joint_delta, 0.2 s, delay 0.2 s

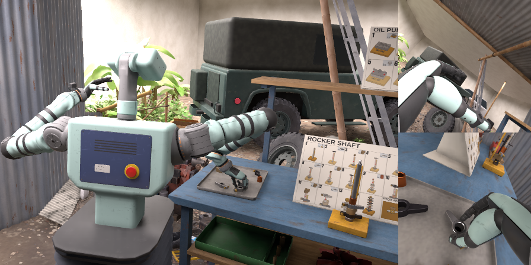R joints 95 74 -118 122 -153 110 -19, 408 -391 24, 35 -16 -92, -41 -91 0, 18, tips 13 18 105, 13 60 106, 5 36 63. L joints 24 65 12 119 108 -19 63, 483 254 430, 22 -96 15, -89 -26 -37, 81, tips 13 10 103, 18 -89 104, 3 -89 105. Torso joints 239. Base. Camera -983 -384 633, 96 13 -26, 15 -99 5

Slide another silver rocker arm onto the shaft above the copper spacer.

R489495500497495494509482t500504500i500496500m500500500 B500500500
